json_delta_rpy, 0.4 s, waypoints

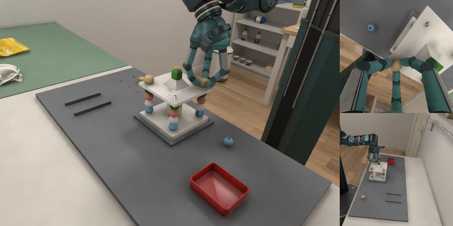R 330 260 155, 0 0 -100, 74 -68 0, 24, tips 0 -21 151, 17 10 152, -17 10 151. Base. Camera 425 835 429, -1 -83 -56, -100 -2 5

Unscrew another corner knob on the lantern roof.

{"arm": {"position": {"x": -0.6, "y": -0.2, "z": -0.5}, "rotation": {"roll": -0.2, "pitch": 0.0, "yaw": -42.9}, "grip": 0.20, "thumb": {"thumb_x": 0.0, "thumb_y": -3.0, "thumb_z": 0.0}, "index": {"index_x": 2.6, "index_y": 1.3, "index_z": 0.0}, "middle": {"middle_x": -2.3, "middle_y": 1.2, "middle_z": 0.0}}, "base": {"forward": 0.1, "left": 0.0, "turn_left": 0.0}}
